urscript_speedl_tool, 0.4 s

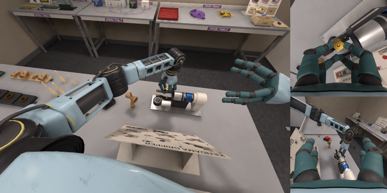R 282 258 248, -84 20 51, 47 -21 86, 112, tips 19 -66 131, 19 66 131, -19 66 131, -19 -66 131. L 124 525 429, -6 100 -6, 68 0 -73, 18, tips 19 17 129, 19 -17 130, -19 -4 130, -19 5 130. Base. Camera 1480, 0 81 59, 100 0 0

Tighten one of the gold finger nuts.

speedl(in_tool([0.000, 0.000, 0.000, 0.00, 0.00, 0.00]), a=5) # right
rq_move(0) # right
set_thumb([0.000, 0.000, 0.000]) # right
set_index([0.000, 0.000, 0.000]) # right
set_middle([0.000, 0.000, 0.000]) # right
set_ring([0.000, 0.000, 0.000]) # right
speedl(in_tool([-0.001, -0.010, 0.000, 0.05, 0.00, 0.58]), a=5) # left
rq_move(248) # left
set_thumb([0.000, 0.000, 0.000]) # left
set_index([0.000, 0.000, 0.000]) # left
set_middle([0.000, 0.000, 0.000]) # left
set_ring([0.000, 0.000, 0.000]) # left
set_base([0.000, 0.000, 0.000])
